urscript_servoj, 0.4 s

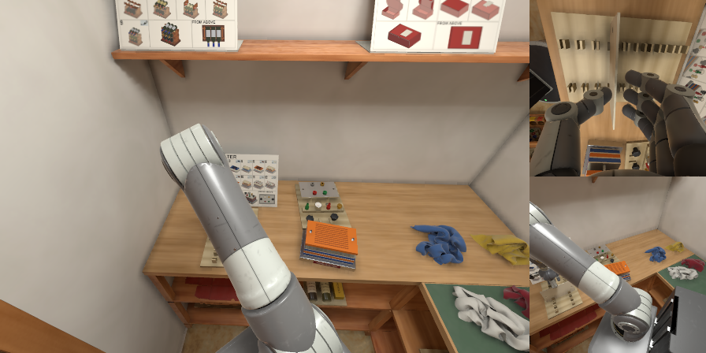R joints -7 47 -23 100 16 39 -4, 630 -116 1039, 7 -6 -100, 80 -59 9, 17, tips 0 -21 176, 30 19 178, 0 19 178, -30 19 178. Torso joints 975. Base. Head -35 41. Camera 8 109 1852, 62 -43 -66, -57 -82 0
servoj([-0.1211, 0.8155, -0.3959, 1.7467, 0.2749, 0.6759, -0.0617])
rq_move(227)
set_thumb([0.000, -0.021, 0.176])
set_index([0.030, 0.019, 0.178])
set_middle([0.000, 0.019, 0.178])
set_ring([-0.030, 0.019, 0.178])
set_torso([0.975])
set_base([0.000, 0.000, 0.0000])
set_head([-0.6044, 0.7200])

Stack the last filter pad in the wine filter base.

servoj([-0.1023, 0.8597, -0.3722, 1.7365, 0.3029, 0.6323, -0.0626])
rq_move(246)
set_thumb([0.000, -0.012, 0.173])
set_index([0.030, 0.015, 0.177])
set_middle([0.000, 0.013, 0.177])
set_ring([-0.030, 0.015, 0.177])
set_base([0.000, 0.000, -0.0003])
